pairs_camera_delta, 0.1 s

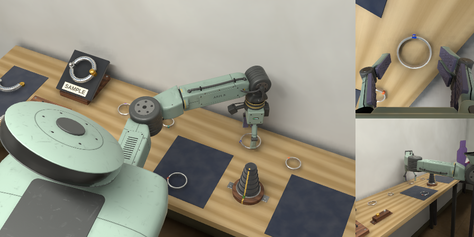R 249 54 1880, 1 70 71, -4 -71 70, 86. Base. Camera 2246, -2 -70 -72

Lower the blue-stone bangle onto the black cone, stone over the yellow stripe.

position x=+1 y=+11 z=+10 | base forward=+0 left=+0 turn_left=+0.0
